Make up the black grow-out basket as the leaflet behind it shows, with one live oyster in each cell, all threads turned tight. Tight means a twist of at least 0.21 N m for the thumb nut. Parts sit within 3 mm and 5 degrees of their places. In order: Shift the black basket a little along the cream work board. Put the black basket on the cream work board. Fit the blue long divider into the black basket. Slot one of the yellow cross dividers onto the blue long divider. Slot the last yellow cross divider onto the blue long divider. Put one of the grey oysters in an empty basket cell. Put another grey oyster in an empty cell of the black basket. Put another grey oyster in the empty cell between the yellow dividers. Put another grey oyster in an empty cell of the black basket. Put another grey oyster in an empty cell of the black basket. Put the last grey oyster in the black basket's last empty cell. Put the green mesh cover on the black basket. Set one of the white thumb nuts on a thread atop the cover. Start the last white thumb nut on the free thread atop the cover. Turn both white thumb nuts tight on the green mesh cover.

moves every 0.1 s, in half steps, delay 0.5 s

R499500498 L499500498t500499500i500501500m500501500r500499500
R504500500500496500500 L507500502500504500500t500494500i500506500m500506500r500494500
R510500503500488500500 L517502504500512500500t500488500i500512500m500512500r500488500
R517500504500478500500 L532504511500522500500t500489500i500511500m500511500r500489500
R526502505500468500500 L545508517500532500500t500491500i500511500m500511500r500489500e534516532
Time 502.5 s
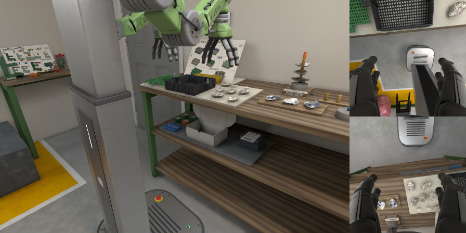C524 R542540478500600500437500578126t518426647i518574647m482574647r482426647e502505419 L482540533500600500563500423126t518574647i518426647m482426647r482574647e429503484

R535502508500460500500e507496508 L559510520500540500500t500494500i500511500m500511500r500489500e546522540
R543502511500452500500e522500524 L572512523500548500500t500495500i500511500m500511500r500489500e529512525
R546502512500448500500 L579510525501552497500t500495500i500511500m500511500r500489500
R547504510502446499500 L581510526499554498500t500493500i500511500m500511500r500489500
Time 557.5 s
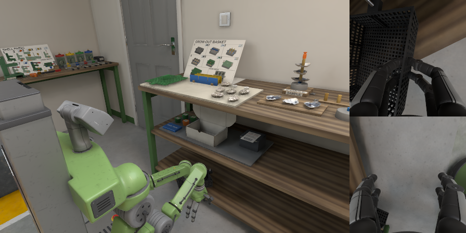C524 R517732464500600500431500428126t518426647i518574647m482574647r482426647e468690408 L519753533529588538530529409000t519506645i518492646m482492646r482506646e430696479

L461490483503510500500
L449488477503512500500
L438488471503518500500
L430486466503520500500
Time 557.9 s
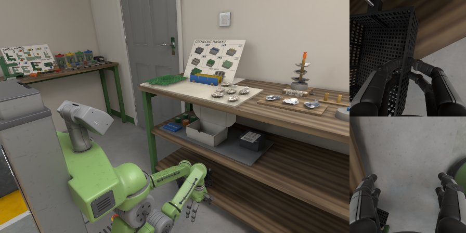C524 R517732464500600500431500428126t518426647i518574647m482574647r482426647e468690408 L519753533529588538529530409000t519506645i518492646m482492646r482506646e430697479

L424486466504524502500t500477486i500540470m500539471
L421486465504526502500
L421486465503530500500e420522471
L423486464503530500500e424518468
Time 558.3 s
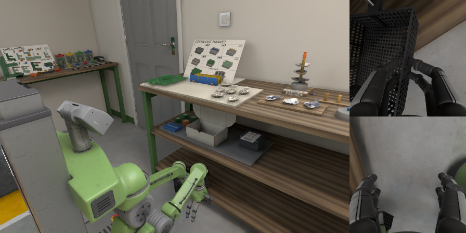C524 R517732464500600500431500428126t518426647i518574647m482574647r482426647e468690408 L512752529532587537523530408000t519506645i518492646m482492646r482506646e421701476

L423488464503532500500e426512469
L424488466503532500500e430506466
L424488466503532500500e433504464
L422486467503532500500
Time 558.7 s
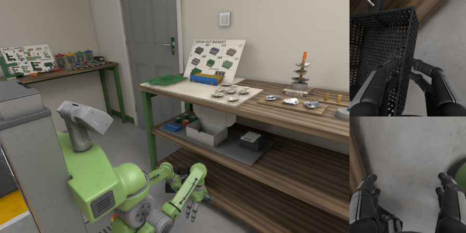C524 R517732464500600500431500428126t518426647i518574647m482574647r482426647e468690408 L494749521538587531504531405000t519506645i518492646m482492646r482507646e404707469

L424488466503532500500
L425490467503532500500
L428488468502530499500
L435488470502528499500
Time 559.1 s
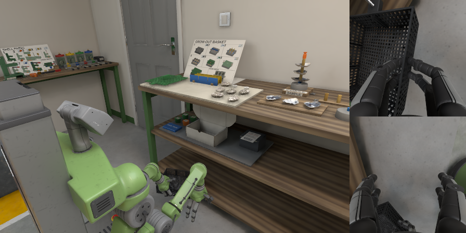C524 R517732464500600500431500428126t518426647i518574647m482574647r482426647e468690408 L478746513544587522482532407000t519506645i518492646m482492646r482507646e388709462

L445490475503524500500
L456492480503520500500e482500471
L470494485502514499500
L479496491502508499500
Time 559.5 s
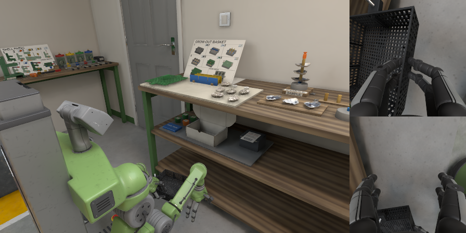C524 R517732464500600500431500428126t518426647i518574647m482574647r482426647e468690408 L462744505548587511461533414000t519506645i518492646m482492646r482507646e375709453

L489496495502504499500
hold
hold
L500498500500500497500t500477487m500539470
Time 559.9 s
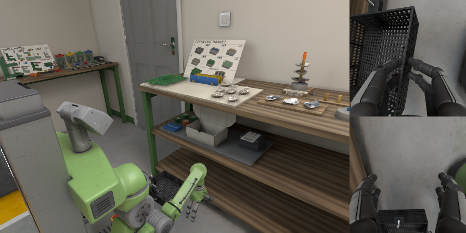C524 R517732464500600500431500428126t518426647i518574647m482574647r482426647e468691408 L451743500549587504448533421000t519506645i518492646m482492646r482507646e368707446

Le503510500
hold
hold
hold
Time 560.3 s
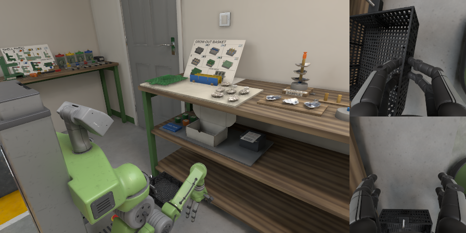C524 R517732464500600500431500428126t518426647i518574647m482574647r482426647e468691408 L449743499549587503446533423000t519506645i518492646m482492646r482507646e367707444

R500496500e497494500 L500492500e500500500
R500490500e497488500 L500486500e500494500
R500482500e498482501 L500480500e499484498
R500476500e500478500 L500474500e499476498
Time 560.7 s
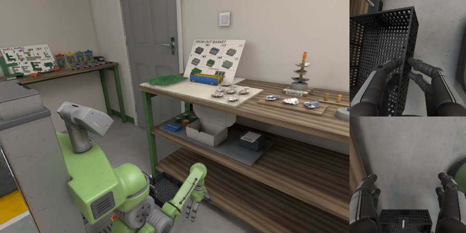C524 R517732464500600500431500428126t518426647i518574647m482574647r482426647e468691408 L449743499549587502446533423000t519506645i518492646m482492646r482507646e367708444

R500468500e500472500 L500468500e499472498
R500464500e500468500 L499462498e499470498
R500460500e501466502 L499458498e500468500
R499460498e500466500 L500460500e500468500
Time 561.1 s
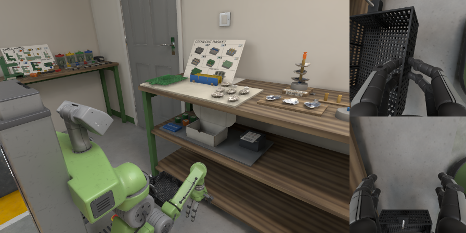C524 R517731464500600500431500428126t518426647i518574647m482574647r482426647e468689408 L449741499549587502446533423000t519506645i518492646m482492646r482507646e368707444

R499464498e500466500 L500462500e500468500
R500466500e500466500 L498464501e500468500
R500468500e500468500 L498466501e499468498
R500468500e500470500 L499468498e499468498
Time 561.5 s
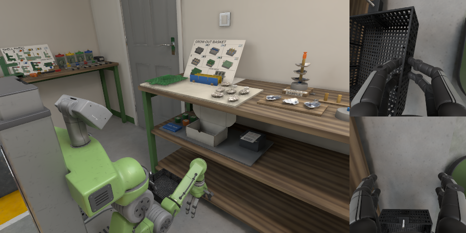C524 R517724464500600500431500428126t518426647i518574647m482574647r482426647e468684408 L449734499549587502446533423000t519506645i518492646m482492646r482507646e368702444

R499468498e500470500 L499466498e499468498
R500466500e500468500 L500464500e500468500
R500466500e500468500 L500464500t500478487m500540469e500468500
R500468500e500470500 L499466498e499468498
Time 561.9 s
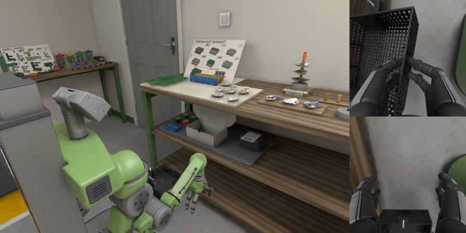C524 R517716464500600500431500428126t518426647i518574647m482574647r482426647e468676408 L449727499549587502446533423000t519506645i518492646m482492646r482507646e368695444

R499470498e500470500 L499468498e499468498
R499468498e500468500 L500466500e500468500
R499466498e500468500 L500466500e500468500
R500468500e500470500 L500466500e499468498
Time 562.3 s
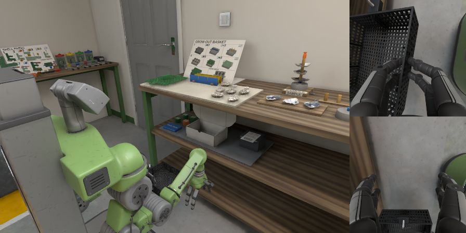C524 R517709464500600500431500428126t518426647i518574647m482574647r482426647e468669408 L449720499549587502446533423000t519506645i518492646m482492646r482507646e368688444

R500470500e500470500 L497466500e499468498
R500468500e500470500 L497466500e499468498
R499468498e500470500 L500466500e499470498
R499468498e500470500 L500466500e500470500
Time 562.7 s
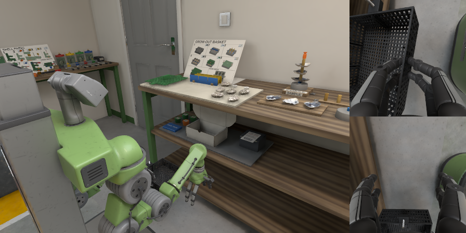C524 R517704464500600500431500428126t518426647i518574647m482574647r482426647e468663408 L449714499549587502446532423000t519506645i518492646m482492646r482507646e368681444

R500468500e500468500 L500466500e500470500
R500466500e500468500 L499466498e499470498
R500470500e500470500 L499468498e499470498
R499470498e500472500 L499468498e499470498
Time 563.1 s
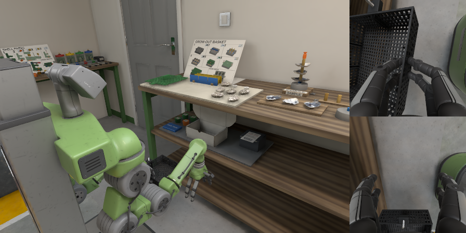C524 R517696464500600500431500428126t518426647i518574647m482574647r482426647e469656408 L449707499549587502446532423000t519506645i518492646m482492646r482507646e368674444

R497468500e500470500 L500466500e500470500
R497470500e500472500 L500468500e499468498
R500470500e500470500 L500468500e499470498
R500468500e500470500 L497466500e499470498
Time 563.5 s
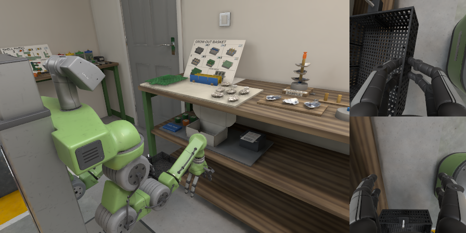C524 R517690464500600500431500428126t518426647i518574647m482574647r482426647e469650408 L449700499549587502446533423000t519506645i518492646m482492646r482507646e368668444

R500466500e500468500 L499464498e500470500
R499470498e500472500 L499468498e499468498
R499470498e500472500 L500468500e500470500
R499468498e500470500 L498466501e500472500
